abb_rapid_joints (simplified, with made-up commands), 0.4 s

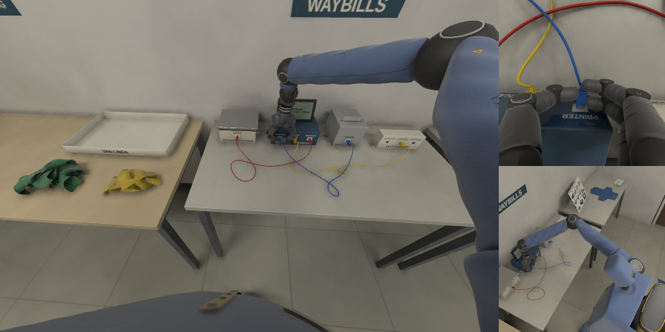R joints 102 10 -116 75 -70 20 56, 875 22 41, -5 2 -100, -17 99 2, 7, tips 0 -17 158, 15 9 160, -15 16 160. Torso joints 622. Base. Camera 134 15 637, 66 15 -73, 22 -97 0
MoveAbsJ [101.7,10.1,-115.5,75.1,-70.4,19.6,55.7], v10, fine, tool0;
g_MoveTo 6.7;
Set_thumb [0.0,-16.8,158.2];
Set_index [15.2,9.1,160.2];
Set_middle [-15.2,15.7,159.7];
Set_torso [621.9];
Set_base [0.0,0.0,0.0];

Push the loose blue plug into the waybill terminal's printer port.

MoveAbsJ [101.5,8.9,-116.0,72.0,-70.6,20.7,54.0], v40, fine, tool0;
g_MoveTo 0.0;
Set_thumb [0.0,4.2,144.2];
Set_index [15.2,-8.9,149.1];
Set_middle [-15.2,-3.5,149.6];
Set_base [0.1,0.0,0.0];
